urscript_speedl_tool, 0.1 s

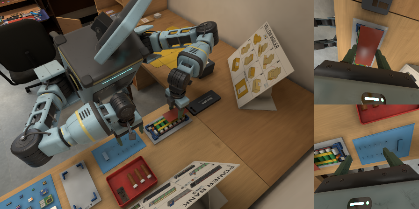R -139 717 425, 0 100 0, -82 0 -57, 92. L 61 726 562, -3 100 -1, 57 1 -82, 55. Base. Camera 802, -3 77 64, 100 4 0

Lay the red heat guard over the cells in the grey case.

speedl(in_tool([0.000, 0.000, 0.000, 0.00, 0.00, 0.00]), a=5) # right
rq_move(41) # right
speedl(in_tool([-0.071, 0.004, 0.044, 0.00, 0.00, 0.00]), a=5) # left
rq_move(141) # left
set_base([0.000, 0.000, 0.00])
